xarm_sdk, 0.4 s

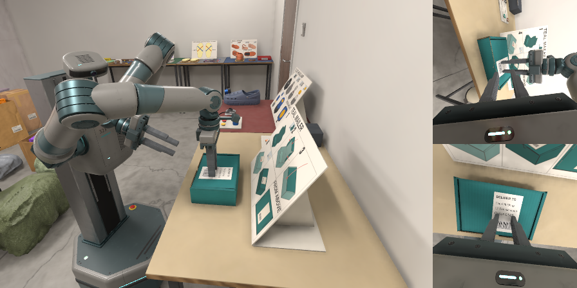R 634 -95 896, 1 0 -100, 20 -98 0, 34. L 489 -104 970, 88 17 -44, 43 8 90, 34. Base. Camera 893 -749 1367, -31 83 -46, 94 33 -4
right.set_servo_cartesian([633.7, -94.8, 896.0, -180.0, -0.8, 11.3])
right.set_gripper_position(228)
left.set_servo_cartesian([488.7, -103.8, 969.8, 116.0, 0.2, 100.7])
left.set_gripper_position(224)
base.move(0.0, 0.0, 0.0)

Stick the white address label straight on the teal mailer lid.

right.set_servo_cartesian([607.9, -100.1, 892.1, -179.8, 0.2, 11.3])
left.set_servo_cartesian([489.0, -104.0, 969.7, 116.0, 0.2, 100.7])
base.move(-0.1, 0.1, 0.0)
